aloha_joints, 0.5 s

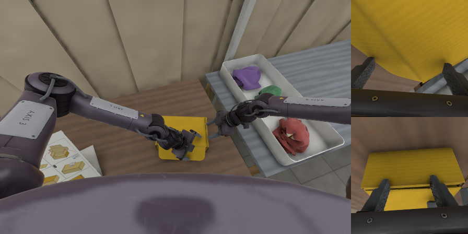R joints 81 54 -124 97 -28 14 42, 426 -173 870, 2 53 -85, -100 2 -1, 64. L joints 74 19 -123 104 -20 -22 32, 340 -85 864, 12 -52 -84, 79 -46 40, 110. Torso joints 843. Base. Head 0 60. Camera 115 -1 1538, 50 0 -86, 0 -100 0
[1.290, 0.340, -2.151, 1.811, -0.347, -0.385, 0.562, 1.00, 1.412, 0.949, -2.167, 1.693, -0.481, 0.240, 0.739, 0.58, 0.843, 0.000, 0.000, 0.000, 0.001, 1.045]

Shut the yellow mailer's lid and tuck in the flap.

[1.256, 0.331, -2.182, 1.860, -0.273, -0.529, 0.501, 1.00, 1.394, 0.917, -2.172, 1.663, -0.487, 0.226, 0.753, 0.59, 0.842, 0.000, 0.000, 0.000, 0.001, 1.045]
